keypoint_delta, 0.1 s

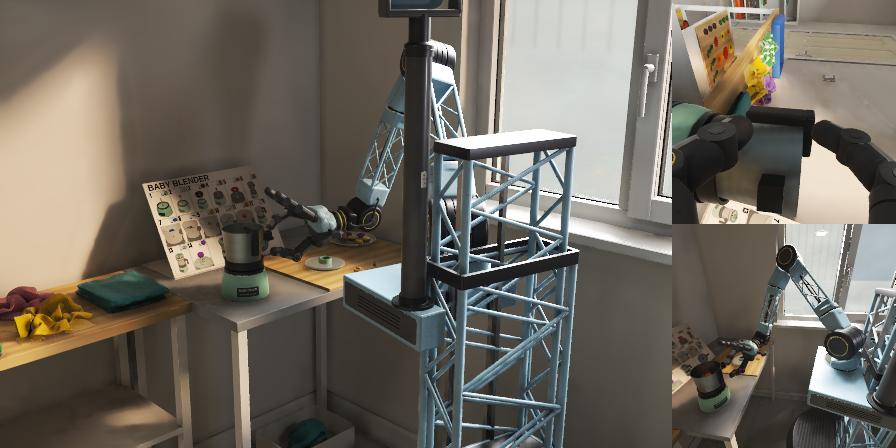R -163 600 2027, -86 10 -50, -9 -100 -4, 47, tips 0 -37 176, 30 122 159, 0 33 178, -30 121 160. Base. Camera 776, 0 27 96, 100 0 0

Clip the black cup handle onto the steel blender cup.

R501471495508522514495550508t500508500i500503497m500495500r500503497
